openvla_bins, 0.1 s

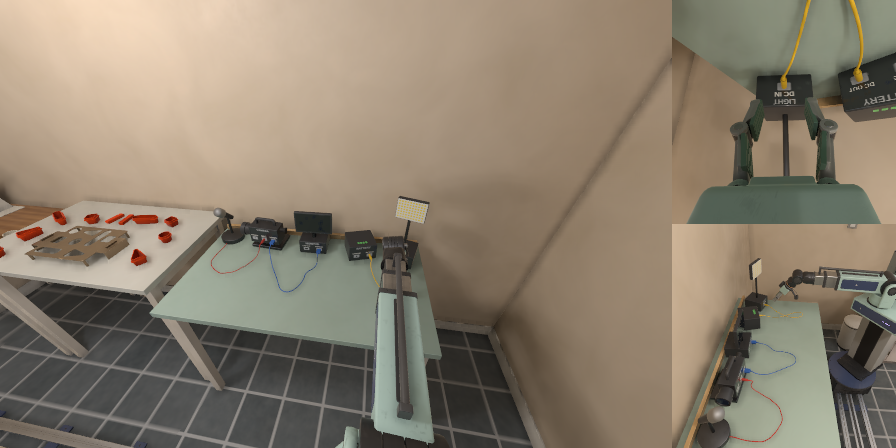R 262 158 1012, 27 36 89, -89 -25 38, 50. Base. Camera 819, 0 -82 -57

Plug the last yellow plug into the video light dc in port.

128 128 125 128 128 128 133 128 128 128
